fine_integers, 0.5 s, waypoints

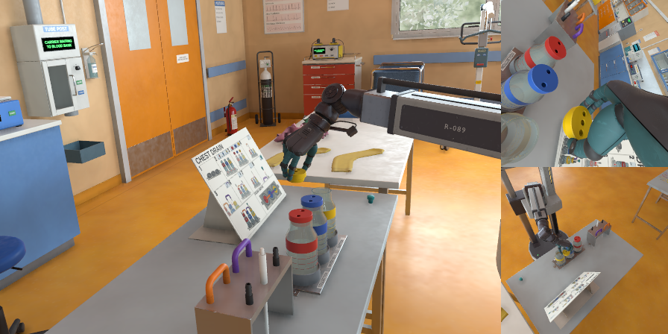R 661 -12 987, 35 -7 -93, 21 98 1, 51, tips 15 13 122, 24 79 123, 7 78 123, -8 28 64, -17 31 56. Base. Camera 73 1001 1374, 56 -77 -30, -82 -57 -6
66140,-1224,98687,2993,27568,-435,5072,1543,1250,12242,2389,7859,12305,661,7786,12277,-827,2816,6399,-1720,3132,5596,0,0,0

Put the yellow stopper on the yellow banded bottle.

60178,-5618,96473,693,27806,5,3577,1641,3066,11917,2275,6767,12203,633,6670,12009,-859,2817,6292,-1663,3144,5654,1,0,0
